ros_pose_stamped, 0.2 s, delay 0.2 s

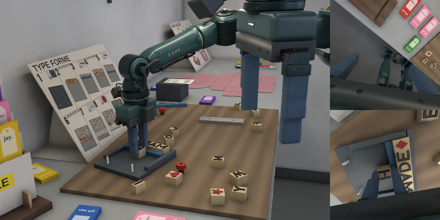R 570 -197 52, 0 0 -100, -54 -84 0, 27. L 353 270 288, 0 0 -100, 18 -98 0, 110. Base. Camera 454 699 430, 5 -95 -30, -100 -4 -3
right_pose: {position: {x: 0.5700, y: -0.1970, z: 0.0516}, orientation: {x: -0.960, y: 0.280, z: 0.000, w: 0.001}}
right_gripper: {position: 0.0268}
left_pose: {position: {x: 0.3529, y: 0.2696, z: 0.2885}, orientation: {x: 0.996, y: 0.090, z: 0.000, w: 0.002}}
left_gripper: {position: 0.1100}
base: {forward: 0.0000, left: 0.0000, turn_left: 0.000}

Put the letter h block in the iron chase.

right_pose: {position: {x: 0.5965, y: -0.2140, z: 0.0508}, orientation: {x: -0.960, y: 0.281, z: 0.001, w: -0.001}}
right_gripper: {position: 0.0177}
left_pose: {position: {x: 0.3529, y: 0.2698, z: 0.2887}, orientation: {x: 0.996, y: 0.090, z: 0.000, w: 0.002}}
base: {forward: -0.0001, left: -0.0001, turn_left: 0.000}
